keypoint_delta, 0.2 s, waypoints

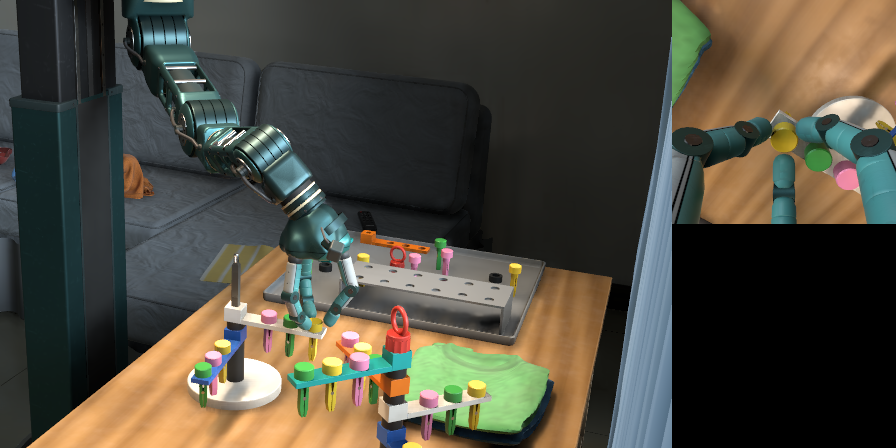R -3 564 1261, 5 100 -7, -98 6 19, 25, tips 0 -20 152, 17 10 153, -20 11 152. Base. Camera 702, 1 32 95, 100 -5 0

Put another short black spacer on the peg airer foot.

R504477504515500497486501503t500492500i507503500m494503500 B500500500
